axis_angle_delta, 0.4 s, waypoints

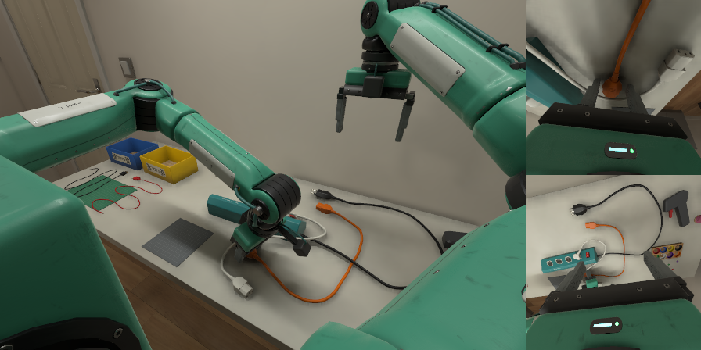R 667 -188 277, 0 0 -100, 0 -100 0, 110. L 458 -5 20, 10 41 -91, -97 24 0, 49. Camera 116 -271 468, 73 47 -50, 52 -85 -3

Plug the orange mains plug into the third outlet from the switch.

right position: 0.0 0.0 0.0; rotation: -0.61 -0.79 -0.01 0.1
left position: 0.0 0.1 -0.2; gripper: 0.9
